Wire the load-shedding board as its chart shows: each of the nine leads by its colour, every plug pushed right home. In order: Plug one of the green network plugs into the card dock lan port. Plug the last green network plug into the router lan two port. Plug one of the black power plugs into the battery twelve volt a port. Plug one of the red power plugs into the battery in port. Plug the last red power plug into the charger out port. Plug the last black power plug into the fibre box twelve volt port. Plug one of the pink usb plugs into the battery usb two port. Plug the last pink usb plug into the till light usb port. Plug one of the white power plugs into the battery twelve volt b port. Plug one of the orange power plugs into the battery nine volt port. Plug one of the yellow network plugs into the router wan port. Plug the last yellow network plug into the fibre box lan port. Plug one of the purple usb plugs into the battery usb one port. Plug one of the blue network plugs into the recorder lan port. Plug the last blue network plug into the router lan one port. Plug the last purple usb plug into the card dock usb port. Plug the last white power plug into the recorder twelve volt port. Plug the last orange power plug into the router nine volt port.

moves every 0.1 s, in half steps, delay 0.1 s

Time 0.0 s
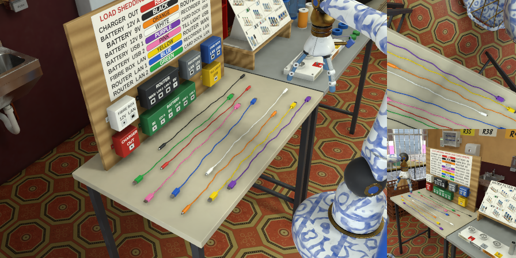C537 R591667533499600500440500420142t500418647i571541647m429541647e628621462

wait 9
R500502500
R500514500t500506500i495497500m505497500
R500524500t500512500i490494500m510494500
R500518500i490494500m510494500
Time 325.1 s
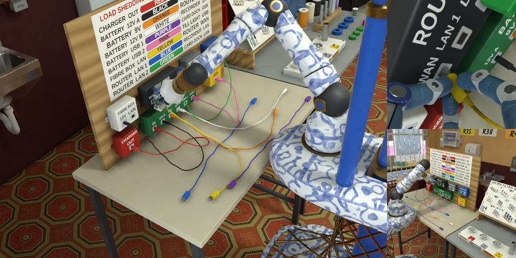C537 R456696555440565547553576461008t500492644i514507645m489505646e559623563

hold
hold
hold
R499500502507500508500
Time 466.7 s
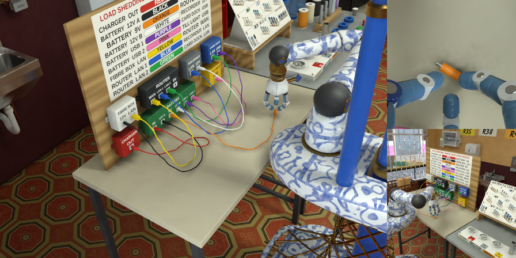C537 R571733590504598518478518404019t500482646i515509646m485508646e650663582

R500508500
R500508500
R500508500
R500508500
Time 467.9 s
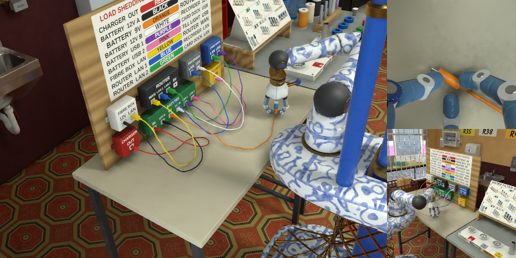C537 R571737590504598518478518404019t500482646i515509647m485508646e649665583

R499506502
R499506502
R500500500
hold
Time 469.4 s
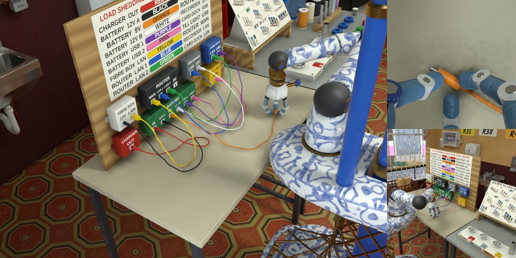C537 R570738590504598518478518404019t500482647i515509647m485508646e649665583

R502498504
R501500506
R500502503
R500506503
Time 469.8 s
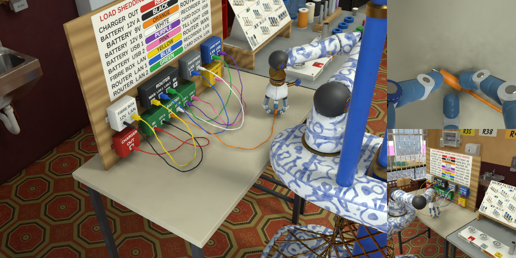C537 R571738591504598518478518404019t500482647i515509647m485508646e649665583

R500508503
hold
R500506503
R500508503
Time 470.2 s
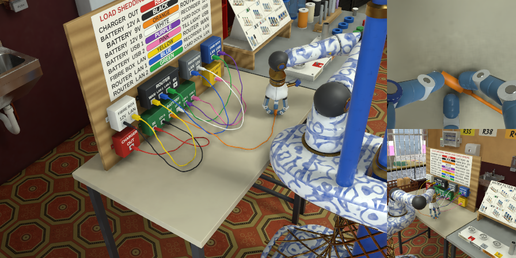C537 R571738591504598518478518404019t500483646i515509647m485508646e649665583

R500508503
R500506503
R500506503
R502506501t500497502
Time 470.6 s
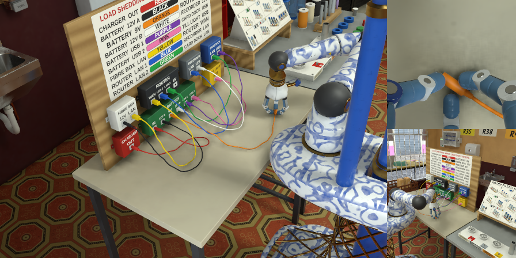C537 R571739592504598518478519404018t500484645i515509647m485508646e649665583

hold
Rt500497502
hold
hold
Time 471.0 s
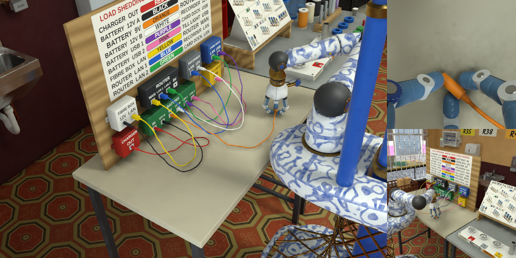C537 R571739592504598518478519404019t500482646i515509647m485508646e649666583

Rt500499501i498499500m502499500
R500506500i496498500m504498500
R502506501500500500500t500499500
R500504500503500500500i495497500m504498500
R500504500508500496500t500499500i500500499m504498500
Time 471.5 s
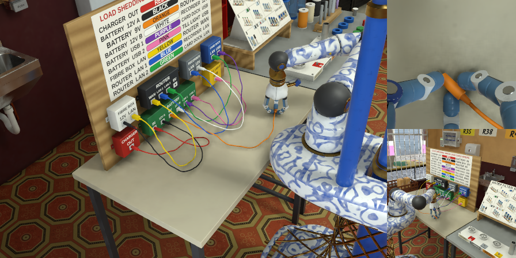C537 R571739592504598519478519404016t500482646i513508647m487507646e649665583

R500504497514500495500i498499498m501500499
R500502497515500497500t500503499i494497496m505497497
R500500497512502497500t500505498i491495496m506497496
R500494497
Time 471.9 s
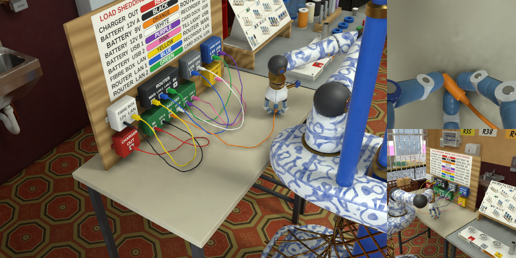C537 R571739592506596528479528406014t500482646i513507646m489506646e647663584

R500486500503500500500t500505498i492496496m507497496e501498498
R500478500t500504498i491496495m509497495
R500476500t500504499i490496495m511496495
R501486498t500504498
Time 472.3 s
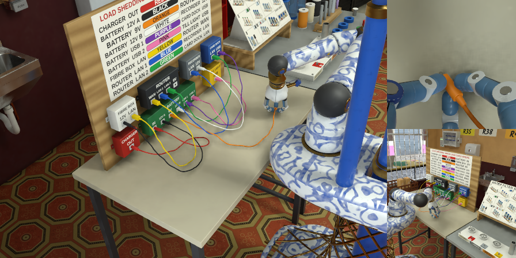C537 R571736592507595531479532408010t500485645i511505646m489505645e646662584

R500494500
Rm511497495
R500500500i489496495
R500498500t500505498i487495493m513496493
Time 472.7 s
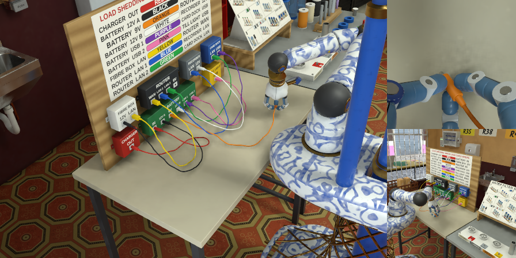C537 R571734592507595531479532408009t500486644i511505646m489504646e646660584

R493488500497496500500t500508496i483493490m517494490
R481476498496490499500t500509496i482493489m518493489
R468456496496482499500t500509496i481492489m519493489e477480507
R456438492496476499500t500509496i480492488m520493488e471478511
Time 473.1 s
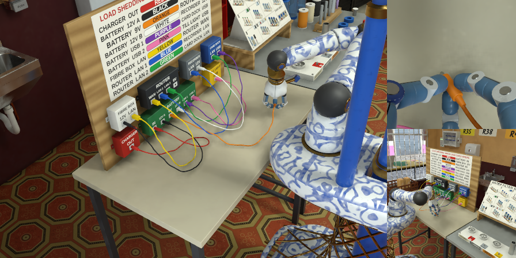C537 R569731592506595530482530406008t500487644i511505646m490504645e645659584

R447432487497474498500i479491487m521492487e458472516
R441432485500470497500t500510495i478491486m522492485e448466515
R436436479505468496500i477490485m523491484e441462515
R434442475511468499500t500511494i476490484m524491484e436460511
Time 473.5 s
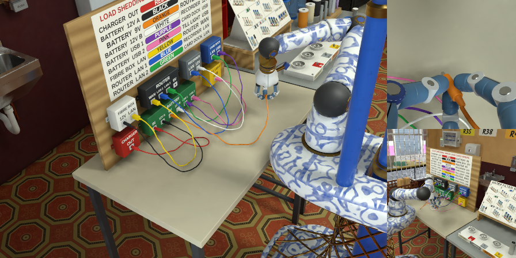C537 R558717589502596529502529404007t500488644i511505646m490504645e636652587

R430446469517466498500e427458510
R427450467520466497500e421460508
R421456465521464499500i476491484
R418462465521462499500
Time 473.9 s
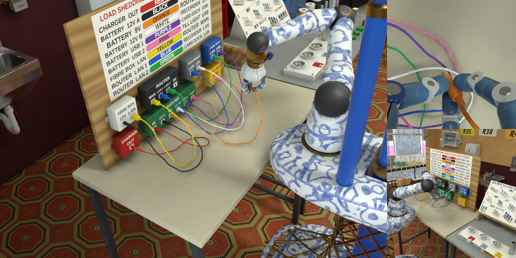C537 R542705583496592539526539412007t500489644i510505646m490504645e620643589

R417466467524460501500e422468493
R416470471528456503500e429476491
R414478474530454503500t500510495m525492484e433478489
R412484480532454504500e435482486
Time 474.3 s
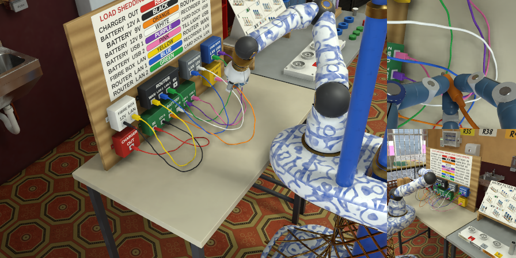C537 R523697576482583553551554432007t500489644i510506646m490504645e603635588

R413492489534460506500e440490489
R412500496534464508500
R415506506533468510500
R419512514530474510500
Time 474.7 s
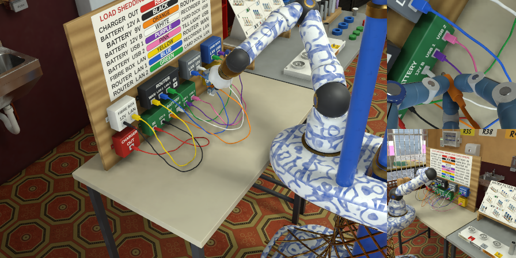C537 R503694574462568563565568466007t500489644i510506646m490505645e588632585

R435514516523482510500i475491484m525492483e459518501
R448514515518486509500
R461514515514490508500
R467512513512494507500t500508495
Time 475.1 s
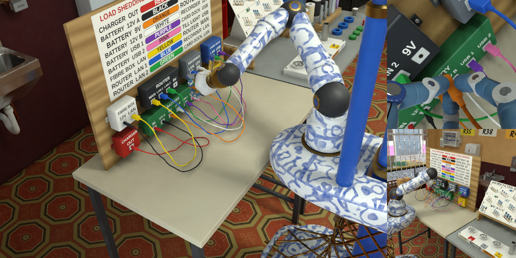C537 R487696577449553568564576489007t500489644i510506646m490505645e578634584

R477508510509496504500
R487506507505496504500
hold
Rt500508496i474491483m526492482
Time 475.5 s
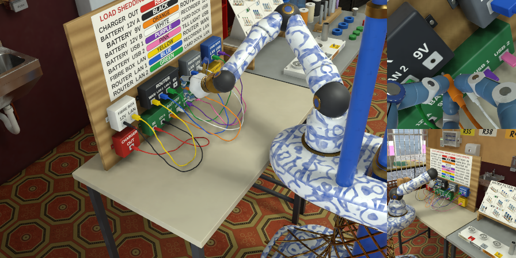C537 R482698579444546569562579497007t500489643i510506646m490505645e574636584

R500500500
Rm526493483
Rm525493483
R499500502t500508497
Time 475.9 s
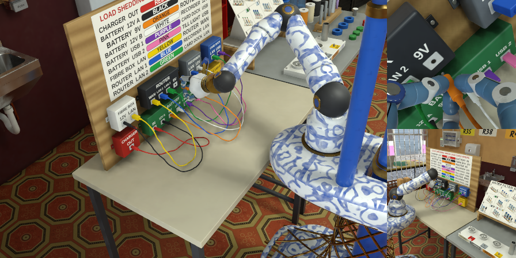C537 R481698579444546569561579497007t500489643i510506646m490505645e574637584

R492498507503500500500m526493483
R486498512506498499500
R483496512507496498500
R483496512504496498500t500507496i475492484
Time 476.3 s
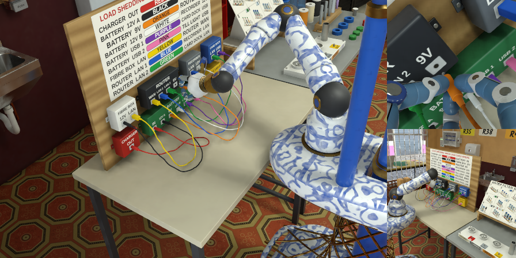C537 R479698581444545570562578500007t500489644i510506646m490505645e573637583

R486500509
R490504507
R492504504i474491483
R494500505t500513493i477486484m522488485
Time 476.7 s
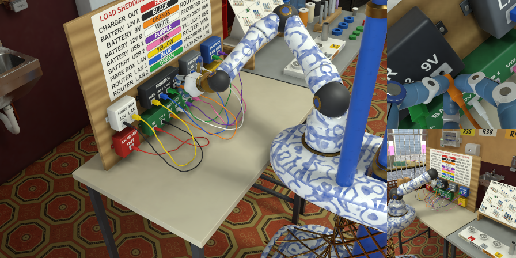C537 R476698583443544569563578502007t500489644i510506646m491505645e572637583

Ri477486484
hold
hold
hold
hold
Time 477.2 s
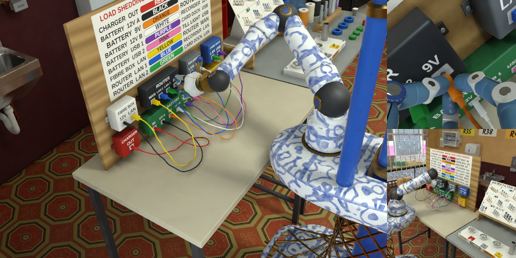C537 R476697583443544569562578502006t500489644i510505646m490505645e572637583

R495502504502498501500
R494500505505498504500
R492500507504498505500
R492500507504498505500
R491500508505496506500
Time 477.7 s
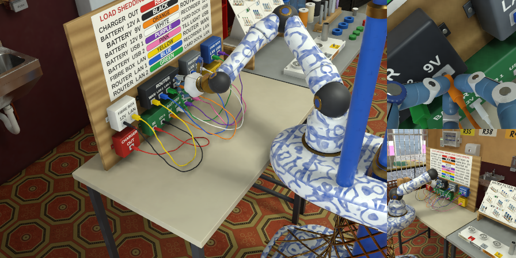C537 R476697583441541569561579504006t500490643i510506646m490505645e572638584

R490500507505496506500
R488500509
R487500510500500503500
R487498510
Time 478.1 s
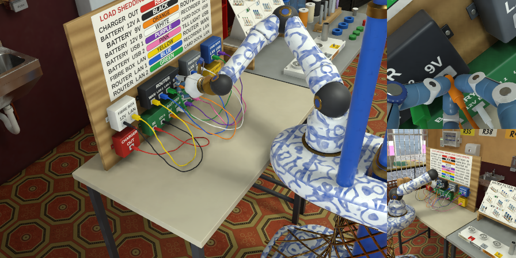C537 R475697583438538569558581508006t500490643i510507646m490505645e572638584

hold
hold
hold
hold
R488498509
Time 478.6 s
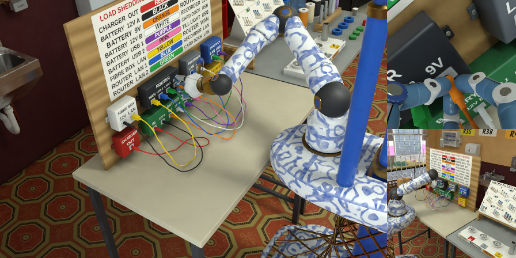C537 R475697583438537569558581508006t500491643i510507646m490506645e572639584

R487498510e498508503
R486498512e496510505
R485498513
R486500512
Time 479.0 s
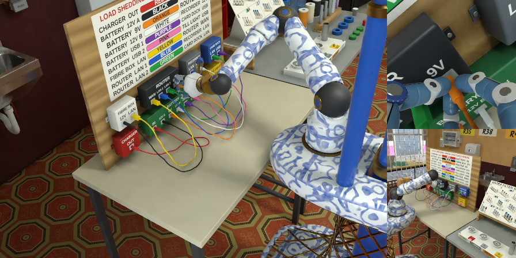C537 R474697584438537569558581508006t500491643i510506646m490505645e572639585

hold
R488500509
hold
hold
R497502500500500500500
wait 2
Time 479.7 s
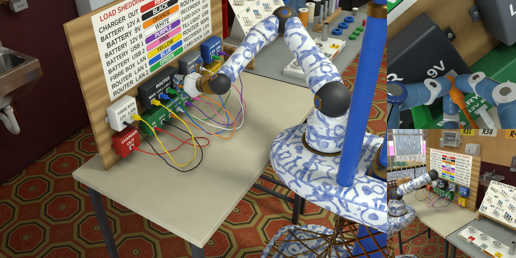C537 R474697584438537569558581508006t500491643i511506646m490505645e572639585

R495500504
R500500500
hold
hold
